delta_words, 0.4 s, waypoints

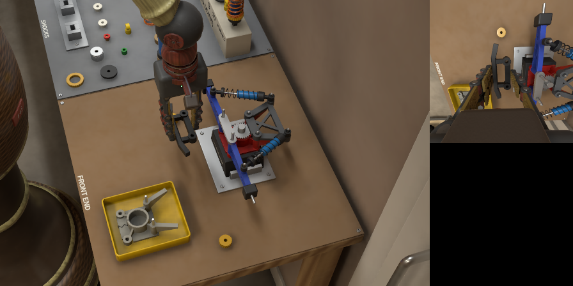R -41 1080 811, 0 100 0, 95 0 31, 40. Camera 1191, 2 82 58, 100 -2 0

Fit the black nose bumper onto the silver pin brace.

R right 63 up 58 near 6 tipaway 0 close 8
